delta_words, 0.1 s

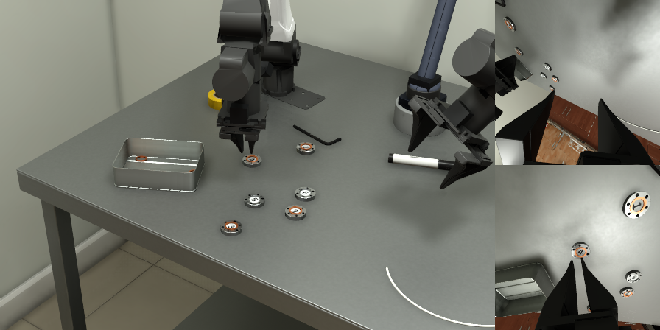R -4 735 1244, -1 100 -8, 99 0 -16, 14. L 279 673 1082, -64 77 -4, 54 40 -74, 75. Camera 771, 0 53 85, 100 0 0

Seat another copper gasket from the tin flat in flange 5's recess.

R left 35 up 22 near 3 ccw 2 L tipaway 0
